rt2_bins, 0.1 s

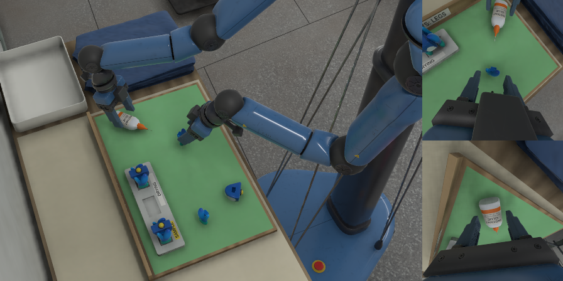R 577 -317 52, -20 21 -96, -74 -67 0, 58. L 430 -166 80, 37 -40 -84, -74 -67 0, 53. Base. Camera 738 742 1403, -22 -53 -82, -92 39 -1

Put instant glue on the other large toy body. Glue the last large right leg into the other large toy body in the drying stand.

0 127 129 125 128 128 128 99 129 126 124 128 128 128 111 128 128 128
